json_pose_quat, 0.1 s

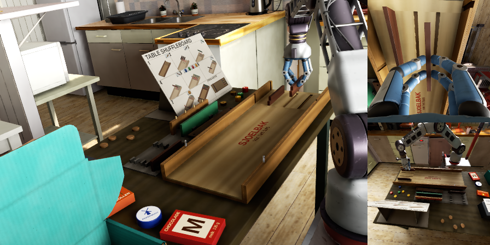R 632 -600 107, 0 1 -100, -100 -4 0, 5, tips 18 -10 146, 18 10 146, -18 10 146, -18 -10 146. Base. Camera 223 691 543, 55 -74 -39, -82 -55 -12
{"arm": {"position": [0.632, -0.600, 0.107], "rotation": [0.004, -0.720, 0.694, 0.005], "gripper": 0.005, "thumb": [0.018, -0.010, 0.146], "index": [0.018, 0.010, 0.146], "middle": [-0.018, 0.010, 0.146], "ring": [-0.018, -0.010, 0.146]}, "base": [0.000, 0.000, 0.000]}

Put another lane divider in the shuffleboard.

{"arm": {"position": [0.615, -0.628, 0.082], "rotation": [0.000, -0.702, 0.712, 0.003], "gripper": 0.000, "thumb": [0.018, 0.002, 0.141], "index": [0.018, -0.007, 0.137], "middle": [-0.018, -0.010, 0.137], "ring": [-0.018, 0.009, 0.137]}}
